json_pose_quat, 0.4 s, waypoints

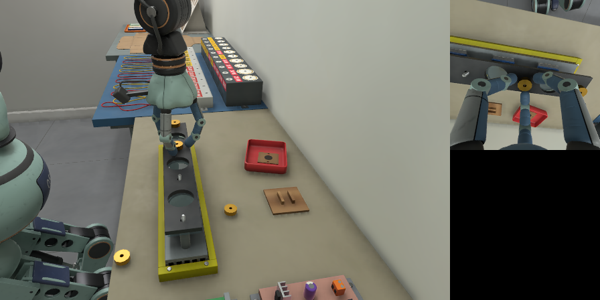R 312 -227 101, 1 -1 -100, 62 78 0, 32, tips 0 -24 146, 21 12 146, -21 12 146. Base. Camera 142 -744 414, 41 75 -52, 88 -47 1
{"arm": {"position": [0.312, -0.227, 0.101], "rotation": [0.005, 0.328, 0.944, -0.001], "gripper": 0.032, "thumb": [0.000, -0.024, 0.146], "index": [0.021, 0.012, 0.146], "middle": [-0.021, 0.012, 0.146]}, "base": [0.000, 0.000, 0.000]}

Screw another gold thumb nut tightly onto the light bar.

{"arm": {"rotation": [0.001, -0.145, 0.989, -0.001], "gripper": 0.024, "thumb": [0.000, -0.019, 0.146], "index": [0.017, 0.010, 0.146], "middle": [-0.018, 0.010, 0.146]}}
